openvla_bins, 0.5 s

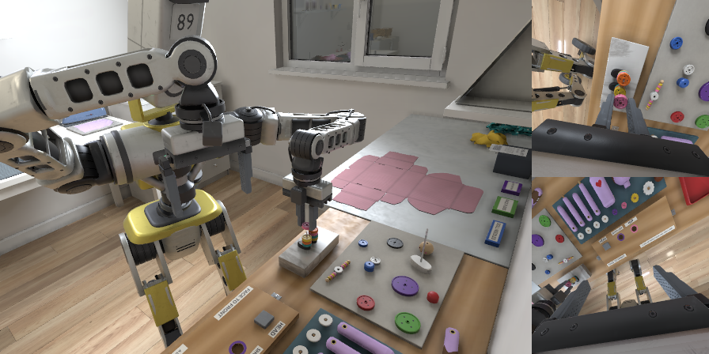R -85 31 535, 6 89 45, -84 28 -45, 110. L 103 114 827, 6 89 45, 77 25 -59, 23. Base. Camera 1369, -6 -89 -45

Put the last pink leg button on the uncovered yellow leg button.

128 128 128 128 128 128 255 128 135 132 128 128 128 0 128 128 128
